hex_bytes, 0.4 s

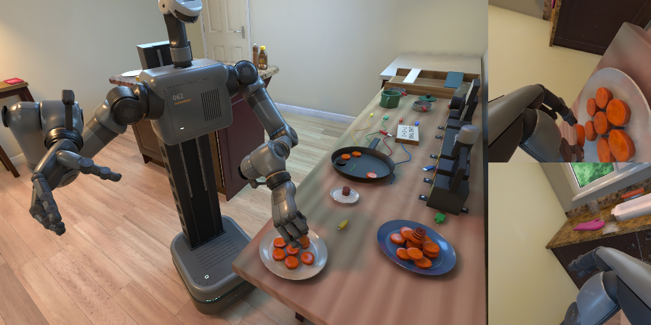R -299 284 358, 79 46 -40, -49 9 -87, 96, tips 17 -13 122, 29 106 123, 6 107 125, -18 107 121. L 110 515 445, 58 77 -27, 30 11 95, 16, tips 16 -24 124, 25 -68 126, 6 -44 68, -13 -41 61. Camera 576, -4 54 84, 100 7 0

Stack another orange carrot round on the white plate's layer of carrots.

8017FF80180180080000080080080080080080080080080080080080081E7F881B8027F380BFDD800800800800800800800800800800800800
